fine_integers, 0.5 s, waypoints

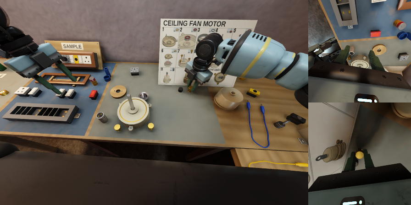R 584 -164 854, 1 0 -100, -83 -56 -1, 24. L 448 347 976, -8 -23 -97, 95 -32 0, 58. Base. Camera 202 5 1249, 57 4 -82, 6 -100 0
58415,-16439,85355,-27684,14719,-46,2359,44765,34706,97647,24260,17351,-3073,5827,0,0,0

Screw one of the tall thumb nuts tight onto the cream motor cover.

58397,-16453,88900,-27683,14722,-50,0,44764,34705,97647,24259,17353,-3073,5827,-1,14,0
